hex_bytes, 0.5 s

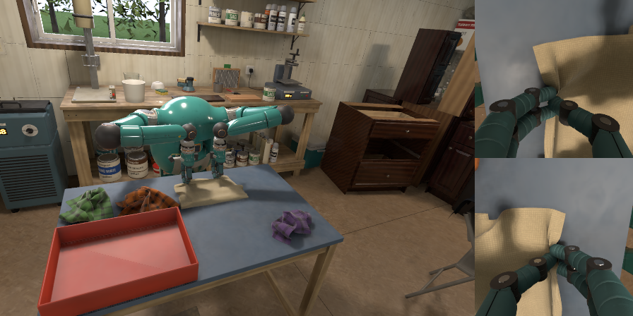R -159 661 1010, 0 100 -2, -41 2 91, 0, tips 0 -5 145, 12 3 147, -12 5 147. L -25 659 1068, 0 100 -1, 40 -1 -91, 0, tips 0 2 141, 12 -5 145, -12 -3 143. Base. Camera 689, 5 46 89, 99 -11 0

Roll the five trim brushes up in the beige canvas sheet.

7FE7EB8387EC8097FEFFF80080080080080080080080080080481883E8157F67FFFFF800800800800800800800800800800800800
